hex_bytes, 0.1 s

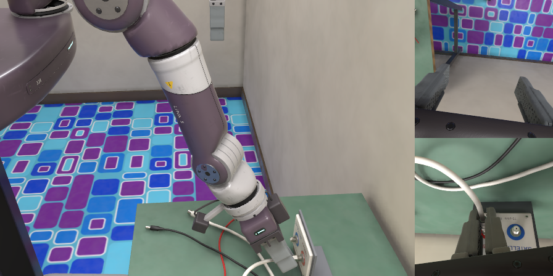R 123 550 458, 51 85 -13, -6 19 98, 11. L 18 291 881, 0 100 0, 2 0 100, 94. Base. Camera 1410, -1 55 83, 100 1 0

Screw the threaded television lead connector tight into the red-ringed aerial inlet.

7FF7FA7FC7917FE849EA3800800800800800800000800800800
